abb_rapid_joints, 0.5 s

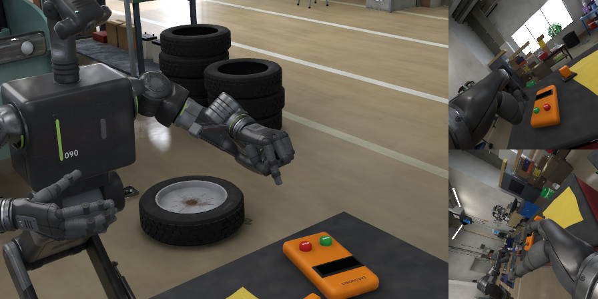R joints 33 36 1 113 -85 56 -106, 492 -166 227, -3 99 17, 98 6 -20, 96, tips 15 -12 123, 21 106 124, 4 106 125, -13 107 122, -28 104 102. L joints 53 39 -29 124 15 -81 42, 568 212 159, 61 1 -79, -79 -1 -61, 0, tips 21 -44 80, 17 -47 124, 6 -44 74, -10 -40 66, -22 -38 59. Torso joints 242. Camera 1447 -555 719, -75 54 -39, 60 80 -4
T_ROB_R: MoveAbsJ [32.9,36.2,1.0,113.0,-85.4,55.5,-105.7], vmax, fine, tool0;
T_ROB_R: g_MoveTo 96.0;
T_ROB_R: Set_thumb [14.9,-12.0,123.1];
T_ROB_R: Set_index [21.1,105.6,124.2];
T_ROB_R: Set_middle [3.9,106.3,125.3];
T_ROB_R: Set_ring [-12.6,106.7,121.6];
T_ROB_R: Set_little [-28.2,104.3,102.2];
T_ROB_L: MoveAbsJ [52.5,38.6,-28.9,124.1,15.4,-81.1,42.3], vmax, fine, tool0;
T_ROB_L: g_MoveTo 0.0;
T_ROB_L: Set_thumb [21.2,-43.8,80.3];
T_ROB_L: Set_index [17.4,-46.7,124.1];
T_ROB_L: Set_middle [6.2,-43.7,74.2];
T_ROB_L: Set_ring [-9.9,-39.9,66.2];
T_ROB_L: Set_little [-22.4,-38.4,59.5];
Set_torso [241.7];

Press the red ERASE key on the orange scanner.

Stop;
